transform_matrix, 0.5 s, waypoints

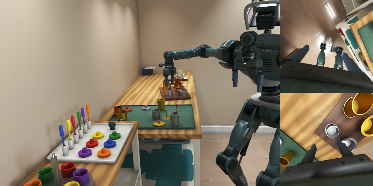R 250 -588 119, 1 -1 -100, -92 -38 0, 68. L 391 143 251, 0 0 -100, 0 -100 0, 110. Base. Camera 1340 806 536, -50 -83 -26, -85 53 -7
right matrix: 0.382 -0.924 0.006 0.250 -0.924 -0.382 -0.009 -0.588 0.010 -0.002 -1.000 0.119; gripper: 0.068
left matrix: 1.000 0.000 0.000 0.391 0.000 -1.000 0.000 0.143 0.000 0.000 -1.000 0.251; gripper: 0.110
base: 0.000 0.000 0.000

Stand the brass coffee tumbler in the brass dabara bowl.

right matrix: 0.472 -0.881 0.009 0.407 -0.881 -0.472 0.001 -0.467 0.003 -0.008 -1.000 0.116
left matrix: 1.000 0.001 0.000 0.391 0.001 -1.000 -0.001 0.143 0.000 0.001 -1.000 0.252
